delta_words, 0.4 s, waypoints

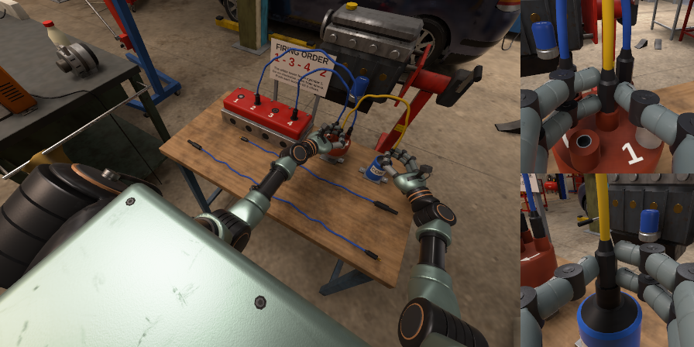R 448 554 458, -13 2 99, 99 0 13, 10, tips 0 -14 144, 12 13 146, -12 13 146. L 287 551 557, 78 16 60, 60 4 -80, 9, tips 0 14 144, 12 -13 146, -12 -11 146. Base. Camera 695, 0 83 57, 100 0 0

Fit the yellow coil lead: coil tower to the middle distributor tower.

R down 1 away 1 tipaway 0 open 5t500496500i500503500m500503500 L right 1 down 1 away 1 tipnear 1 tipright 1 open 5t500503500i500497500m500497500 B500500500
